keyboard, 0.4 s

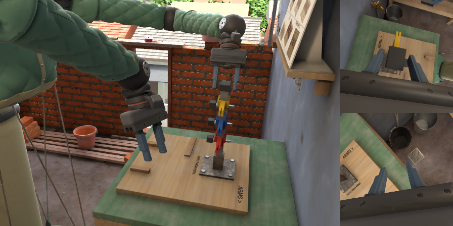R -34 410 653, 27 93 -26, -69 0 -72, 42. L 178 320 906, -15 79 -59, -97 0 25, 52. Camera 652, 0 42 91, 100 -1 0

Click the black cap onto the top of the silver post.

L> d2 r13 w12 z12
